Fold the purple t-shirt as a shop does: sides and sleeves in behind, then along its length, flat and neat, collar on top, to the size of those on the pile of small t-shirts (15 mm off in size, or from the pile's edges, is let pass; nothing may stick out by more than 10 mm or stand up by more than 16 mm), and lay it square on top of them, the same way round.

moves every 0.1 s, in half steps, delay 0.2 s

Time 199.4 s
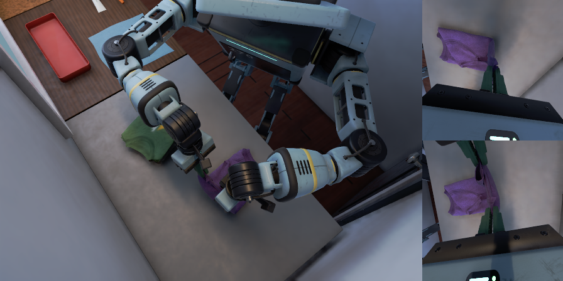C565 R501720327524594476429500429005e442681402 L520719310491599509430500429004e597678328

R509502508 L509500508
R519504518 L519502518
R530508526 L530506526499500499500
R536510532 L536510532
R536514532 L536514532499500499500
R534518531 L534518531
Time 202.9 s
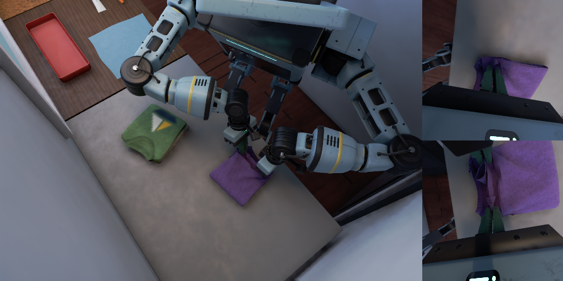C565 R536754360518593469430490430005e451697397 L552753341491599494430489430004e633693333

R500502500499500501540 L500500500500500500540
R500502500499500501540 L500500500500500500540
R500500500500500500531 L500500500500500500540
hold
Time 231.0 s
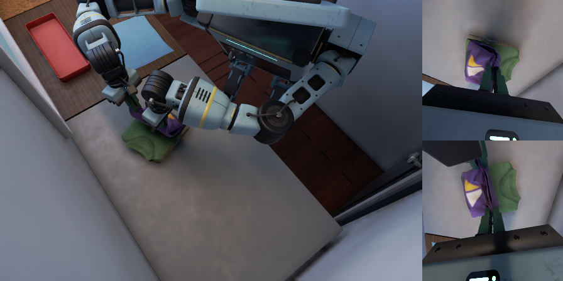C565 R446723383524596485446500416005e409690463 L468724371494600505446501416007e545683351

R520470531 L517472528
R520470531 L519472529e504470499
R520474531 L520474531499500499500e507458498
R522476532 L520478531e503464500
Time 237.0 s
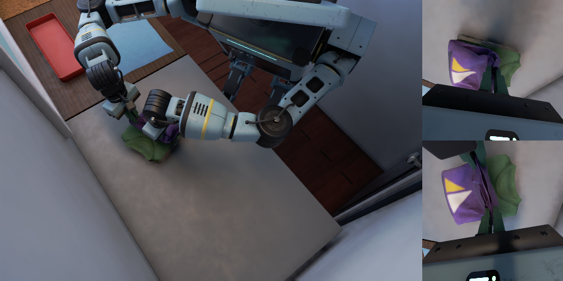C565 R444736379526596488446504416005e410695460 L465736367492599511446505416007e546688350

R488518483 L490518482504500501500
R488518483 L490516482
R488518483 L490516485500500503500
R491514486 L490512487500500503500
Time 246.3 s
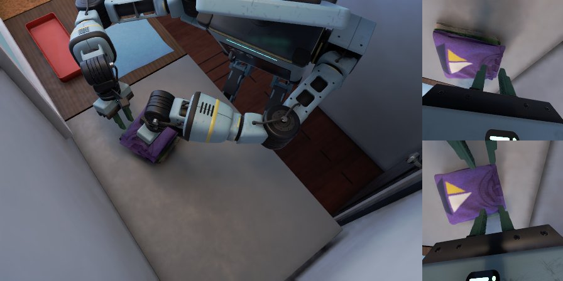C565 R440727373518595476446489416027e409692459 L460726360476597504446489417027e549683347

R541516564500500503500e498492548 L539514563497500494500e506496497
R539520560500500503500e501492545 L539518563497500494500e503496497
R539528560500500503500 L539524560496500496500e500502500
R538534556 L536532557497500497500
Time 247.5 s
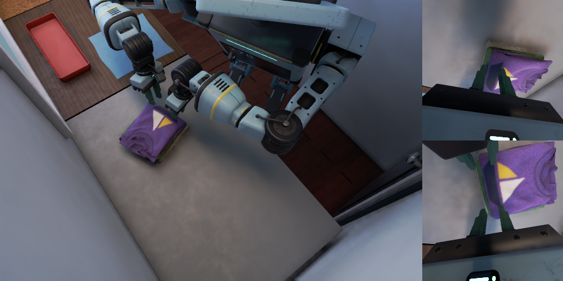C565 R458738401513596476447486417027e410692480 L478737388481598497446487417027e552686345

R500506500 L500506500
R500514500 L500514500
R500524500 L500522500
R500530500 L500528500
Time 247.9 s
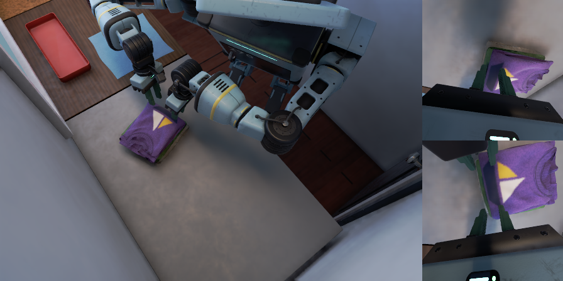C565 R458738401513596475447486417027e410692480 L478737388481598497446487417027e551686345

R501532501501500499500 L500532500501500499500
R500530500 L500530500
R500524500 L500524500
R500518500501500499500 L501518501
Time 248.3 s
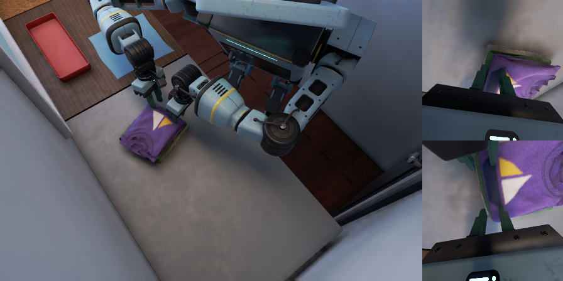C565 R458744401514596476446487417027e410694480 L478743388482598497446488417027e552690345

R500510500
hold
hold
R500504503503500500500 L501502501503498497500
R501502504 L503502503
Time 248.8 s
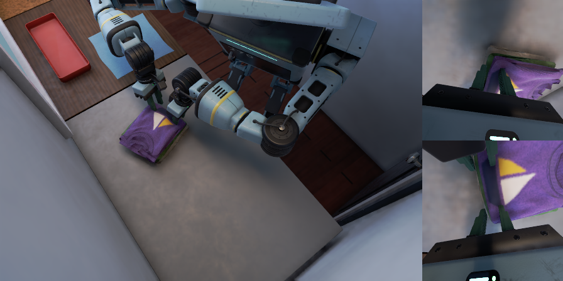C565 R458748401515596477446488416027e410695480 L478747388481598497446488417028e552692346

R503502506504502499500 L504502504503500497500
R503504506 L504502504
R503504506503500497500 L504502504503500497500
R504502507 L503502506504500499500
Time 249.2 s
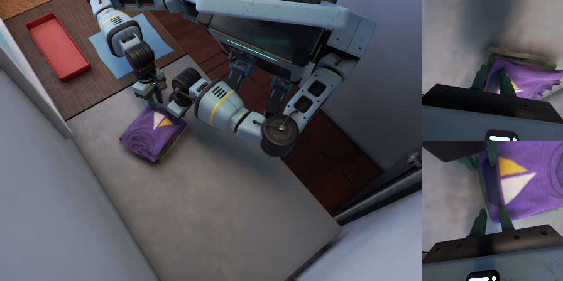C565 R458748401515596478446489417027e410695480 L479747389483598499446489417028e552692346

R503502506504500499500
L503502503501500499500
hold
hold
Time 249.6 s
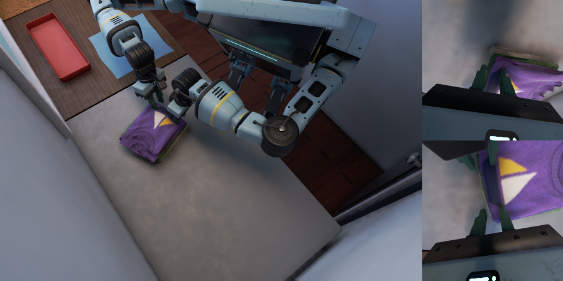C565 R459748402515597479446490416028e410695480 L479747389483599500446491416028e552692345

hold
R501504501501500499497 L501504501501500499497
R500504500 L500504500
R500502500501500499497 L500502500501500499497
R500502500 L500502500
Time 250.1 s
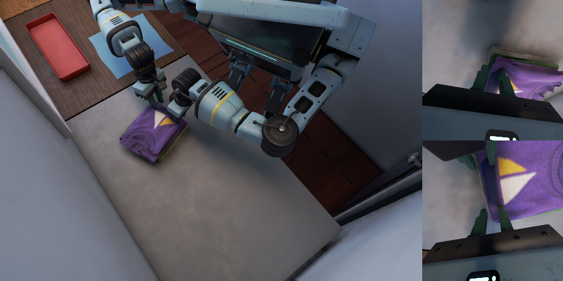C565 R459748402516597479446491416025e410695480 L479747389483599500446491416025e552693346

R500504500500500500497 L500502500501500499497
R500504500 L500504500
R500504500503500500497 L500504500500502500497
R499504499 L499502499
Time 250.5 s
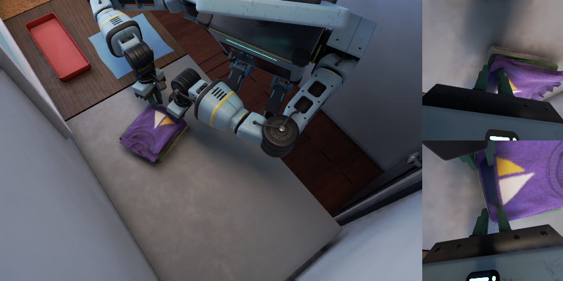C565 R458748402516596479446490416020e410695480 L479747389484599501446492416020e552693346

R499504499501500499497 L499502499501500499497
hold
R500504500501500499497 L500504500501500499497
R499504499
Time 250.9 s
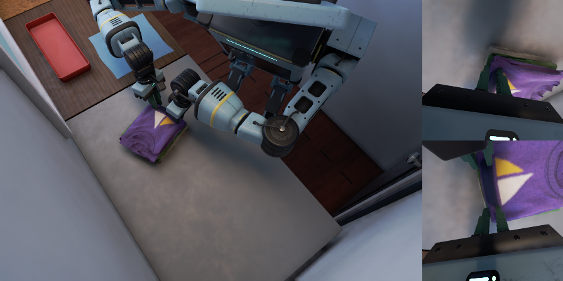C565 R458748401516597479446491416015e410695479 L478746388483599501446492416015e552693346

R499504499500500500497 L500504497500500500497
R499504499
R499504499500500500497 L499504499
L497504497
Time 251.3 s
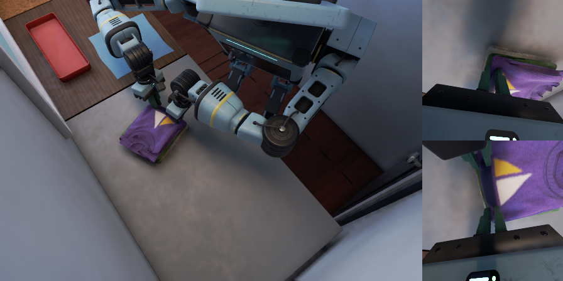C565 R458748401516597479446491416010e410695479 L478746388483599501446491416012e552693345

R499504496 Le500496500
L499504496501500499497
R497504497 L499504496500500500508
R496504496 L499504496500500500497
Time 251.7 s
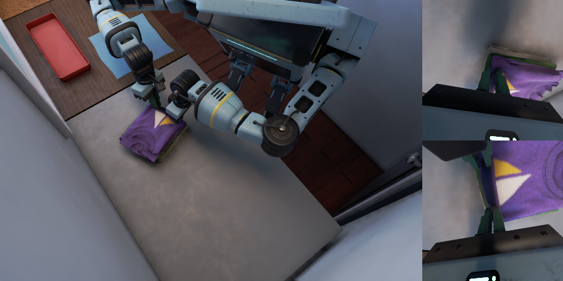C565 R458747400516597479446491416006e410695479 L478746388483599501446492416009e552692345

L497504494499500499497
R496504496
hold
hold
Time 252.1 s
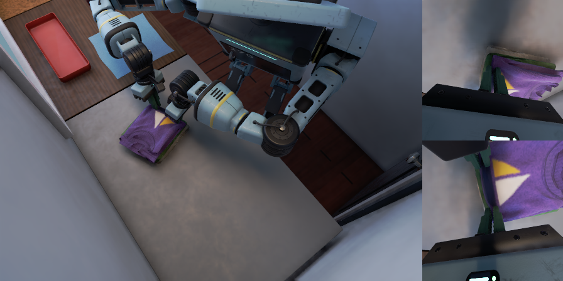C565 R458748400516597479446491416006e410695478 L478746387484599501446492416007e552692346

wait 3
R499504499501500501490
hold
R497504497500500500500
hold
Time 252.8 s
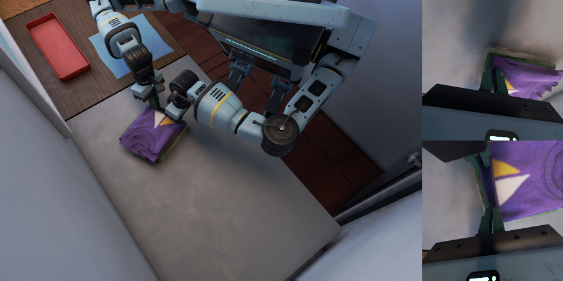C565 R458747400516597480446491416004e410696478 L478746387484599501446492416007e552692346

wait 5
R499498499501500499500 L499498496501500499500
R499494501504500499500 L499494499503500497500
R500492503506500497500 L500492500504500499500
R503492506506500497500 L503492506506500497500
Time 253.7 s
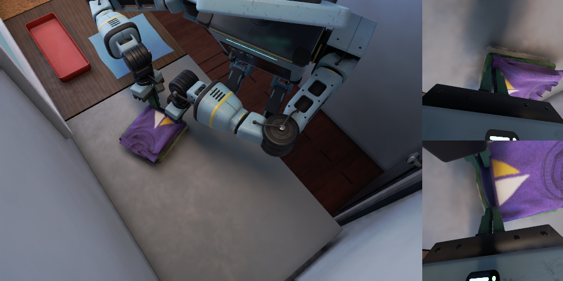C565 R458747400517597480446492416004e410695478 L478746387485599502446493416007e552692346

R506494508506500497500 L507494510507500496500
R507496513507500496500 L509498514507500496500
R509498514 L509500511506500497500
R507500510503500497500 L507500510503500497500
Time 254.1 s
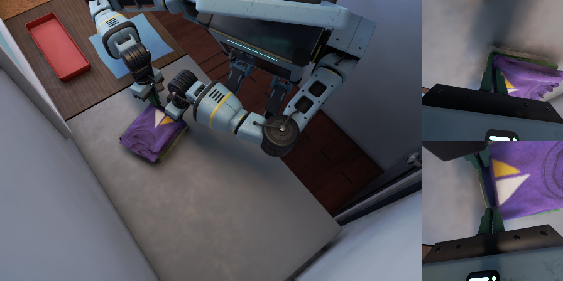C565 R458746401519597484446497416004e410695477 L479744389487599506446498416006e552692346

R504500507
L501500504
hold
hold
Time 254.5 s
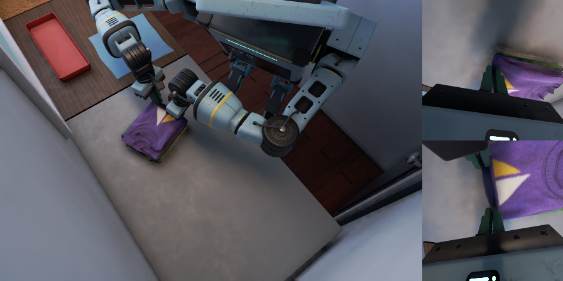C565 R460745403520597486446499416004e410695478 L480744390488599508446500416006e552693346

R500500500503500500514 L500500500500500500510
R500500500503500500512
R500500500500500500500
hold
hold
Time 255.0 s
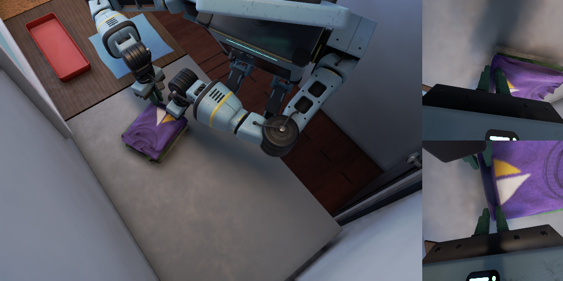C565 R460745403521597487446501416016e410695477 L480744390488599508446500416016e552693346

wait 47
R501480501 L501480501
R503464503 L503462503
R503472503 L501472501
L500492500
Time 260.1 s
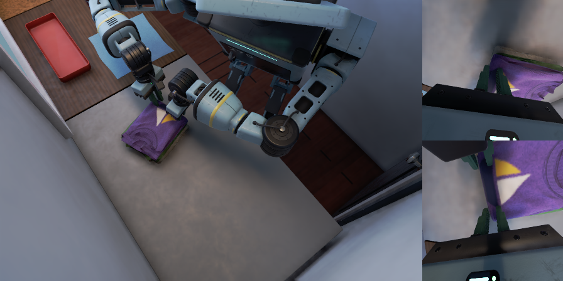C565 R460744403521597487446500416016e410695478 L480743391488599508446500416016e552692346

L500500500
hold
R499498499500500500514 L499496499500500500514
R490484487e498490490 L493484487
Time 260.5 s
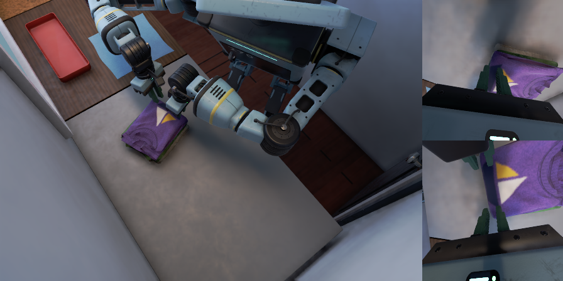C565 R460740404520597487446500416016e409694477 L480739391488599508446500416016e551690346

R481470473 L483472472501500501500e503482497
R470468454 L470470454504500501500e501480499
R461476437501500499500 L459474438504500501500
R454486427504500499500 L454488427506500503500
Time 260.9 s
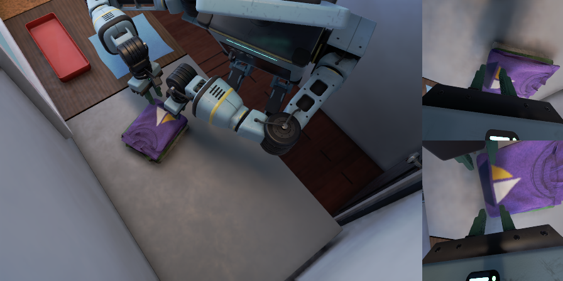C565 R458737401520597487446500416030e409692475 L478736388488599508446500416030e552688345

R449496423504500499500 L451498422506500503500
R451506422503500497500 L449508423507500501500
R454512427504500496500 L452512429507500501500
R461516443506500497500 L464518443506500500500
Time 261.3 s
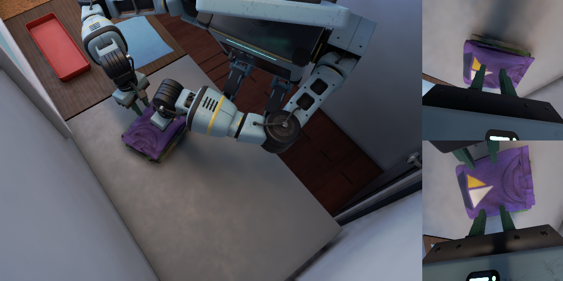C565 R448733386522597489446503416030e409693463 L469732373487598513445503416030e550687347

R473518459 L475520459503500500500
R487512479 L486514480
hold
R500500500500500500500
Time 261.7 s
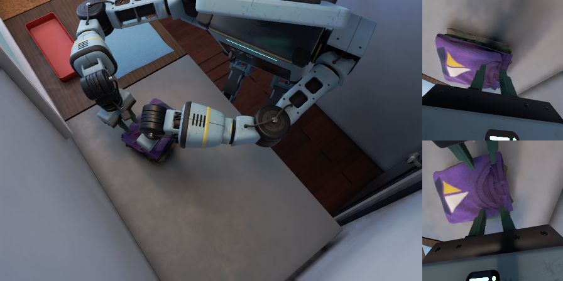C565 R440737373524597493446507416030e411695452 L461736360487598518445508417030e544689352

hold
hold
R499512501500500500496 L501512499501498501496
R496524501 L503522497
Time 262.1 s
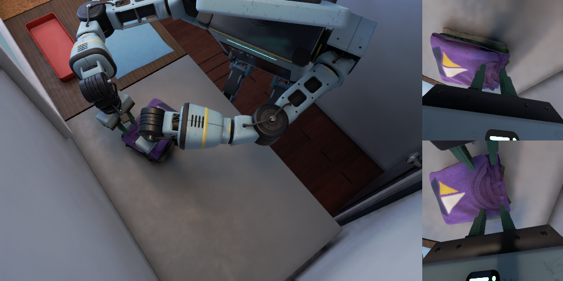C565 R440737372524597493446507416030e411696451 L460736360487598517445507417030e544689352

R496530501501500499500 L503528497501500499500
R496528501 L501528499
R496528501 L503528500501500499500e500508500
R497526500e500502503 L504526499501500499500
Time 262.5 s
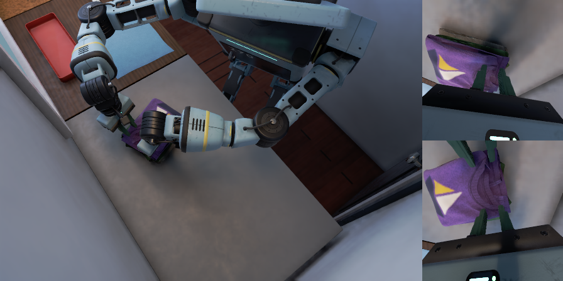C565 R439741373525597493446508416026e411697452 L460740359487597518446508416026e545692352

R500516500 L503514497
L501506499
R499502501501500499500
hold
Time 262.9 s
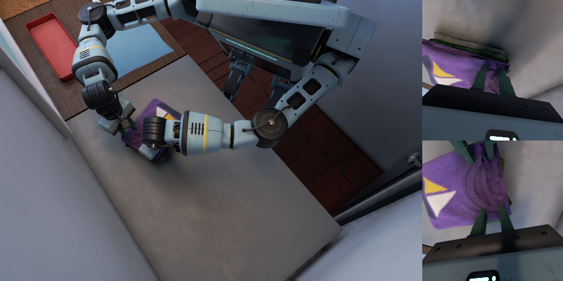C565 R439746373525597493446508416026e411698453 L461745359488597519446509416026e545694352

hold
R500500500500500500497 L500500500500500500497
hold
L500500500500500500497
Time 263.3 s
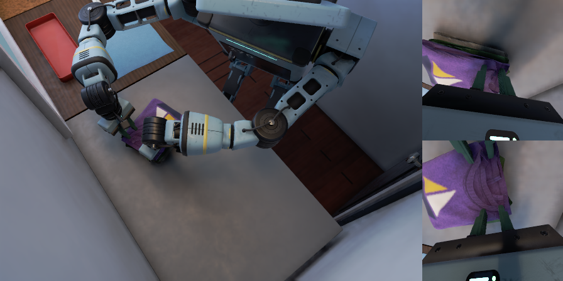C565 R438746373525597494446509416026e411698452 L461745359488597519446509416026e545694352

R500500500500500500497
L500500500500500500497
R500500500500500500497
L500500500500500500497
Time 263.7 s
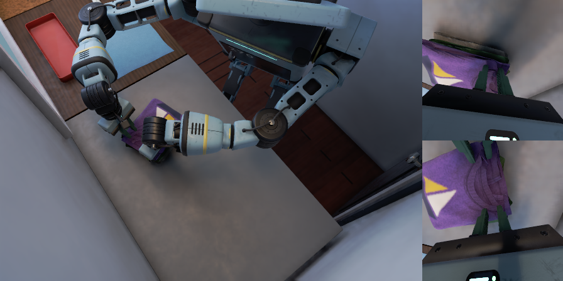C565 R438746373526597494446509416020e411698452 L461745359488597519446509416020e545694352

R500500500500500500497
L499502499500500500497
R500500500500500500497
L500500500500500500497
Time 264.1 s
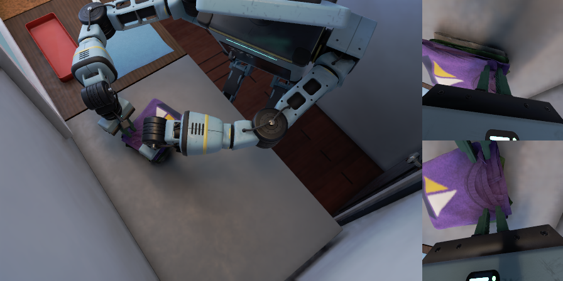C565 R439746373526596494446509416014e411698453 L461745359488597519446509416014e545694352

R500500500500500500497
L500500500500500500497
R500500500500500500497
hold
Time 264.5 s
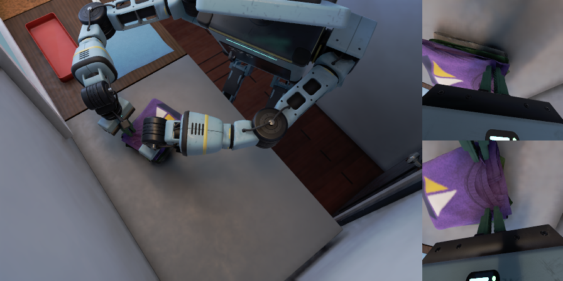C565 R439746373526596494446509416007e411698453 L461745358488597519446509416007e545694352

hold
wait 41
R497492497504500507500
R496484496507500513500
R499486499504500510500
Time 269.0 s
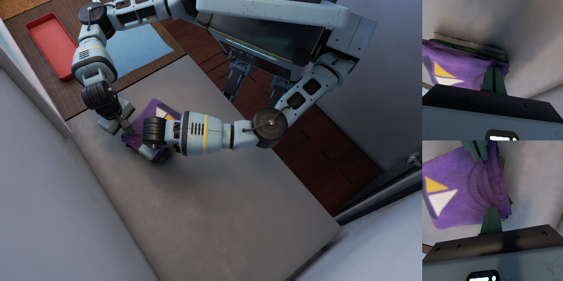C565 R439746373526596494446509416000e411698453 L461745359488597519446509417003e545694352

R500494500
R499500501501500501500
hold
hold
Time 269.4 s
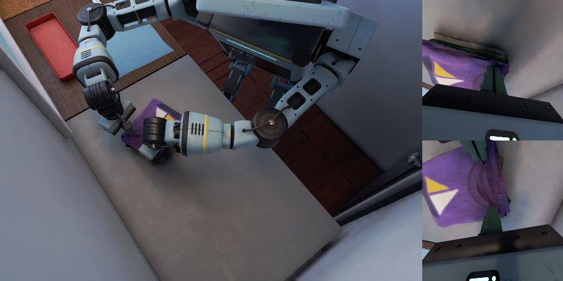C565 R438744373519598497446508416000e412697450 L461745359488597519446509417003e545694352

R500500500500500500528
hold
hold
hold
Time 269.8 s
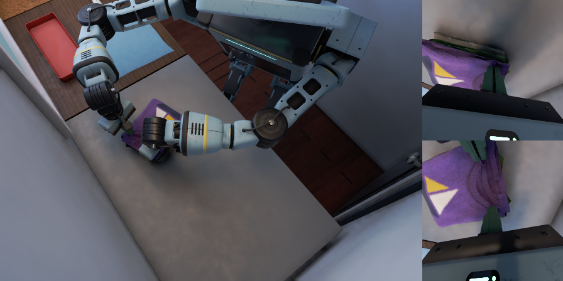C565 R438744373519598498446509416000e412697450 L461745359488597519446509417003e545694352

hold
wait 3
R499502501
hold
hold
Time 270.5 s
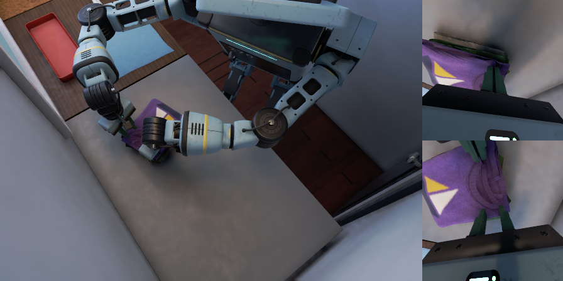C565 R438744373519598498446509416028e412697450 L461745359488597519446509417003e545694352

hold
R499506499
R497512497
R496516499
R496514499
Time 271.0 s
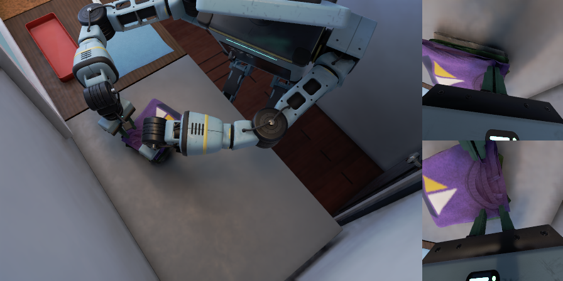C565 R438745373519598498446509416028e412697450 L461745359488597519446509417003e545694352

R496508499
hold
R500502500
hold
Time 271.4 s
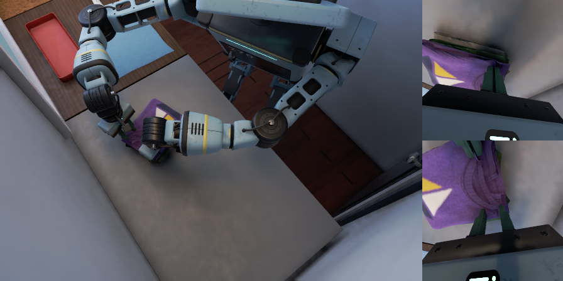C565 R437747372519598498446509416028e412698450 L461745359488597519446509417003e545694352

hold
R500500500
R500500500500500500497
R499500499
hold
R500500497500500500497
hold
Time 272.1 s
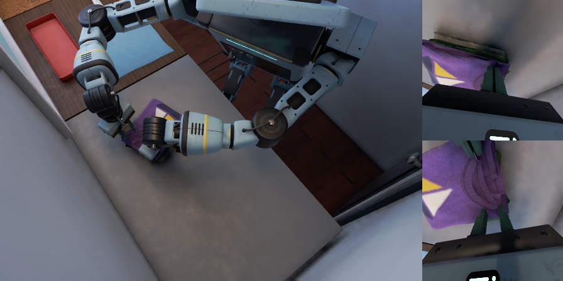C565 R437747372519598498446509416025e412698450 L461745359488597519446509417003e545694352

R500500500500500500497
hold
R500500500500500500497
hold
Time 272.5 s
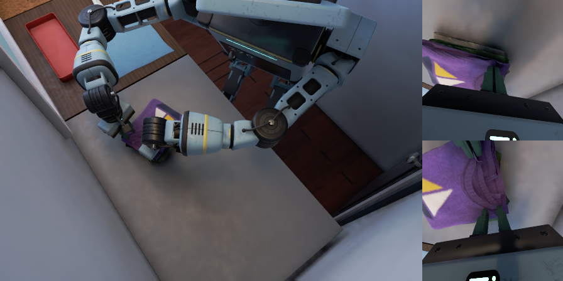C565 R437747372519598498446509416019e412698449 L461745359488597519446509417003e545694352

R500502500500500500497
hold
R500500500500500500497
R500500500
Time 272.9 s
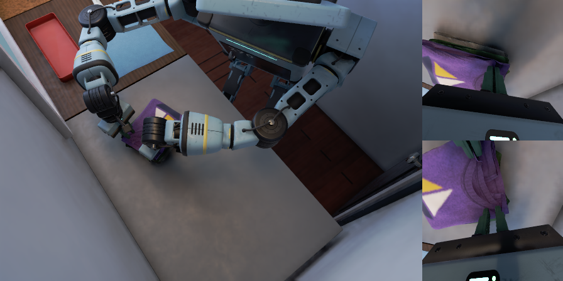C565 R437747372519598498446509416013e412698449 L461745359488597519446509417003e545694352

R500500500500500500497
hold
R500500500500500500497
hold
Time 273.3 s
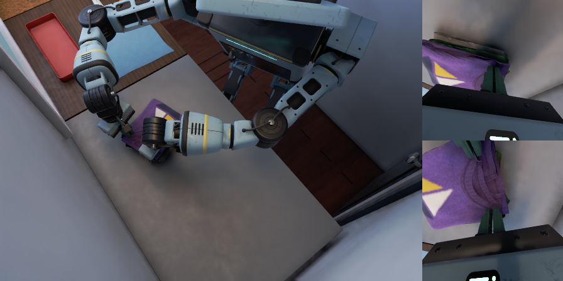C565 R437747372519598498446509416005e412698449 L461745359488597519446509417003e545694352

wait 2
R499500499
hold
R499502499
R499502499
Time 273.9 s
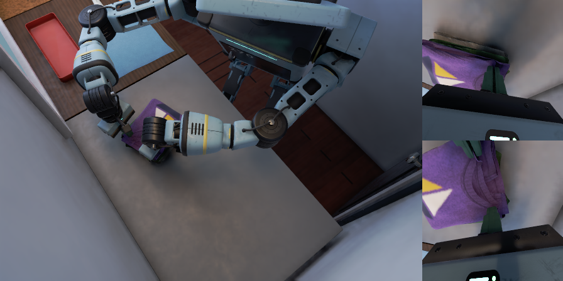C565 R437747372519598498446509416000e412698449 L461745359488597519446509417003e545694352

R499500499
R500500497
R500500497
hold
R499500499
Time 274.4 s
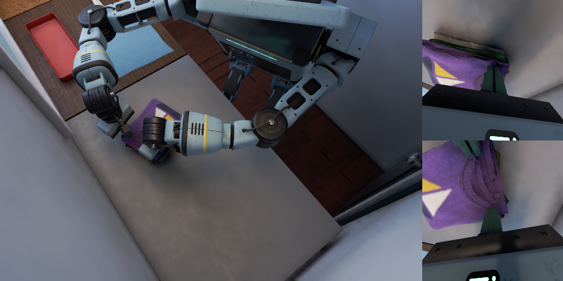C565 R437747372519598498446509416000e412698449 L461745359488597519446509417003e545694352

hold
R499500499
hold
R500500497
hold
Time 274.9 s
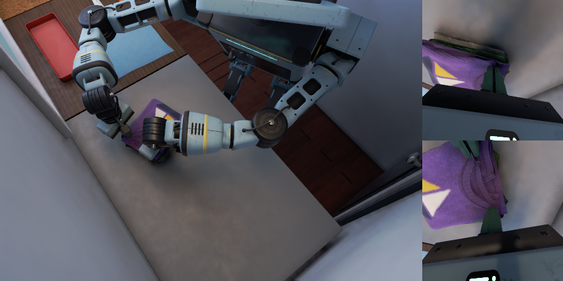C565 R436747371519598498446509416000e412698449 L461745359488597519446509417003e545694352

R499500499
R499500499
R499500499
hold
